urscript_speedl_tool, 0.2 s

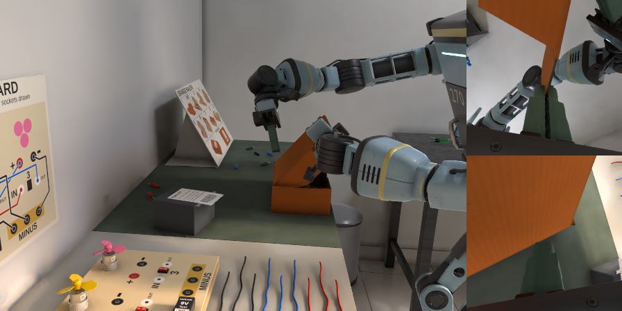R 121 301 1191, 16 82 -54, -24 -50 -83, 0. L 237 235 1091, 12 -1 99, -71 -70 8, 2. Base. Camera 1232, 0 26 96, 100 -1 0

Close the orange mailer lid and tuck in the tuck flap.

speedl(in_tool([0.017, 0.015, 0.108, -0.01, 0.14, 0.03]), a=5) # right
rq_move(255) # right
speedl(in_tool([0.000, 0.000, 0.000, 0.00, 0.00, 0.00]), a=5) # left
rq_move(255) # left
set_base([0.000, 0.000, 0.00])
